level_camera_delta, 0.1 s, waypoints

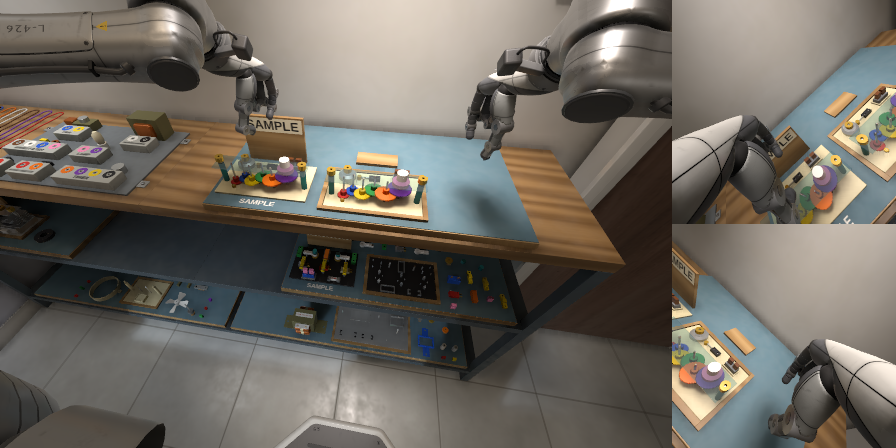R 254 263 443, 0 100 0, -4 0 100, 30, tips 13 19 134, 16 83 135, 7 47 80, -11 43 71. L -144 261 503, 0 100 -1, -34 -1 -94, 30, tips 14 -18 123, 16 -83 125, 7 -47 80, -11 -43 71. Base. Camera 1296, 0 74 68, 100 0 0

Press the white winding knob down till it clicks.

R553499484499504500501t500499500i500501500m500500500r500500500 L500500500500500500501t500500500i500500500m500500500r500499500 B500500500
